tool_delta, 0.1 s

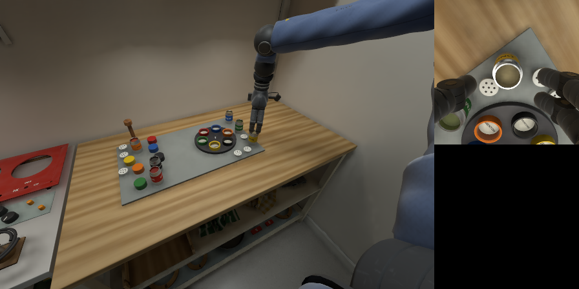R 181 450 687, 0 100 -1, -21 -1 -98, 67, tips 0 -46 177, 15 44 178, -15 44 178. Base. Camera 1433, 0 64 77, 100 0 0

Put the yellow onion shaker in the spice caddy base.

R500499505500500500501i500500500m500500500 B500500500
